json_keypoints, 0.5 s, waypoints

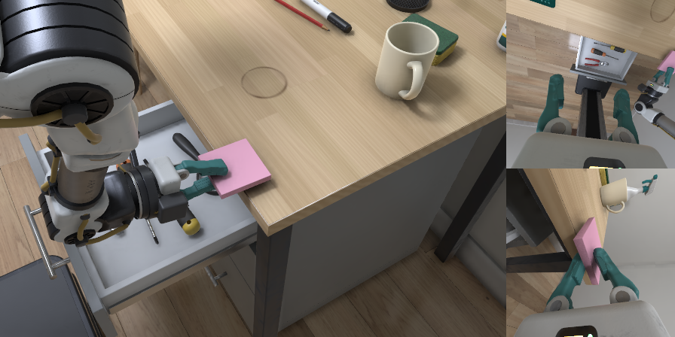R 474 -152 769, 97 -4 -22, 22 -1 97, 9. L 470 172 1012, 0 0 -100, 0 -100 0, 72. Camera 292 -545 1336, 32 52 -79, 86 -51 1
{"right": {"points": [357.6, -146.6, 795.6, 471.2, -151.7, 754.9, 477.6, -152.0, 783.0]}, "left": {"points": [470.4, 171.6, 1132.1, 470.1, 125.7, 1012.1, 470.1, 217.7, 1012.2]}}

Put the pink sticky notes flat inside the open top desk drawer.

{"right": {"points": [290.7, -109.6, 799.4, 391.2, -109.0, 733.0, 400.8, -109.1, 750.5]}, "left": {"points": [470.0, 171.7, 1132.2, 469.8, 125.8, 1012.2, 469.9, 217.8, 1012.2]}}
